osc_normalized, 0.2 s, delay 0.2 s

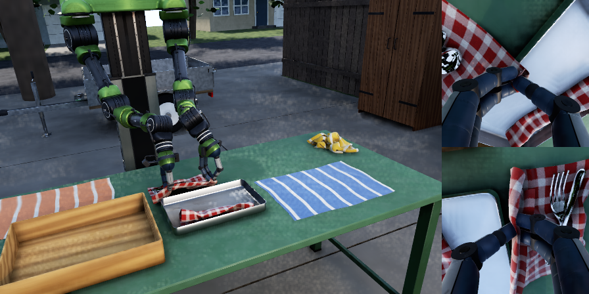R 700 -23 64, -5 0 -100, -100 4 5, 0, tips 0 -5 143, 12 7 145, -12 7 145. L 719 142 75, 9 0 -100, 83 56 7, 0, tips 0 6 143, 12 -6 145, -12 -6 145. Base. Camera 1791 -231 673, -86 33 -39, 38 92 -5

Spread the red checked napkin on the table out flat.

[0.005, -0.001, -0.005, -0.006, 0.005, 0.001, 1.00, 0.000, 0.000, 0.000, 0.000, 0.000, 0.000, 0.000, 0.000, 0.000, 0.004, 0.002, -0.001, 0.000, 0.000, 0.000, 1.00, 0.000, 0.000, 0.000, 0.000, 0.000, 0.000, 0.000, 0.000, 0.000, 0.000, 0.000, 0.000]
